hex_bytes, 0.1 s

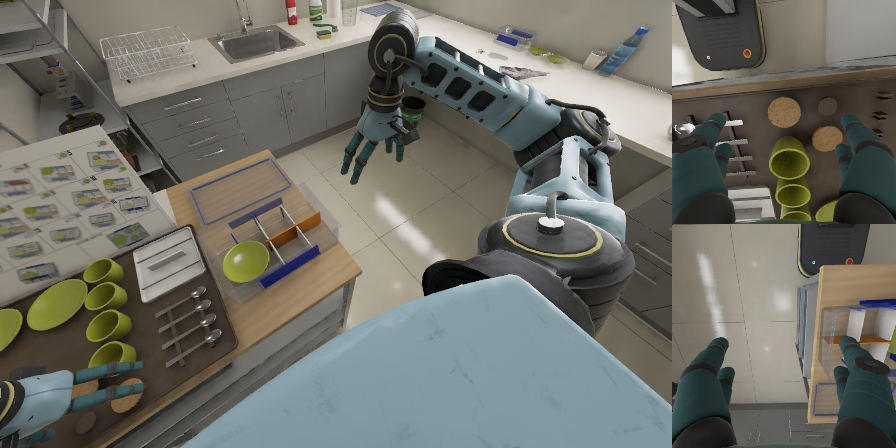R 85 348 401, 0 100 0, -83 0 -55, 112, tips 19 -66 131, 19 66 131, -19 66 131, -19 -66 131. L -416 489 -37, 0 100 0, -89 0 -46, 112, tips 19 67 130, 19 -68 129, -19 -68 129, -19 67 130. Base. Camera 579, 0 83 55, 100 0 0

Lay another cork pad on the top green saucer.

8008008008008008000008008008008008008008008008008008008007FE7FD8218008008001C48007F27FE800819807800826807800800800800800800
